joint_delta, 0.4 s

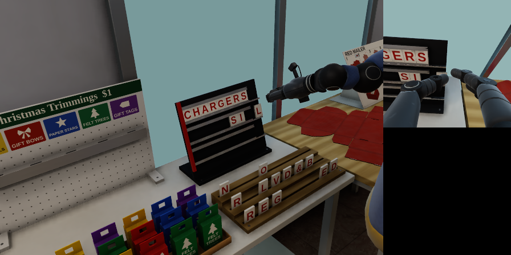R joints 43 76 -87 133 34 -60 156, 683 -417 217, 87 -14 -46, -16 -99 0, 22, tips 0 -8 173, 15 17 177, -15 55 176. Torso joints 846. Camera 78 490 627, 69 -58 -43, -67 -74 -9

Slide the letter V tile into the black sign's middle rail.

R500500500500500500500508t500496503i500500500m500507502
